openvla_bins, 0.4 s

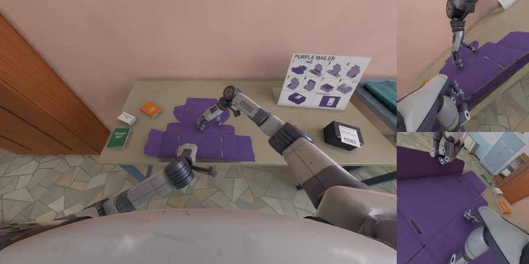R 68 -32 769, -1 59 81, -96 22 -17, 96, tips 15 -12 123, 21 106 124, 5 106 125, -13 107 122, -28 104 102. L -27 123 616, 2 47 88, -12 88 -46, 0, tips 18 -35 107, 20 -50 107, 6 -45 63, -10 -43 56, -22 -41 51. Base. Head 0 54. Camera 1402, 0 -58 -81

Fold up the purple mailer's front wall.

127 129 129 128 128 127 254 128 128 128 128 128 128 128 128 128 128 128 128 128 128 128 130 78 103 91 125 134 2 128 128 128 128 128 128 128 128 128 128 128 128 128 128 128 128 128 128 128 128
